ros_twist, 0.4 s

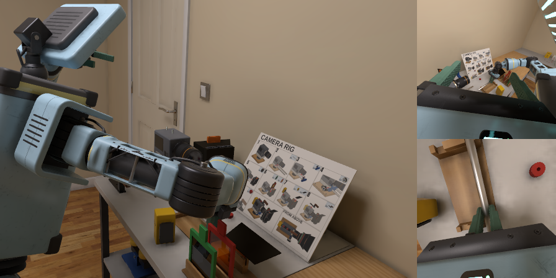R 412 -399 888, 9 27 -96, 95 -31 0, 14. L 311 39 1366, 44 -89 -15, -90 -43 -9, 110. Base. Camera -363 -989 1474, 74 60 -29, 64 -76 6

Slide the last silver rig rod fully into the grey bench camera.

right_twist: {linear: {x: 0.028, y: 0.004, z: 0.076}, angular: {x: 0.00, y: 0.00, z: 0.00}}
right_gripper: {position: 0.001}
left_twist: {linear: {x: 0.000, y: 0.000, z: 0.000}, angular: {x: 0.00, y: 0.00, z: 0.00}}
left_gripper: {position: 0.110}
cmd_vel: {linear: {x: 0.000, y: 0.000}, angular: {z: 0.000}}
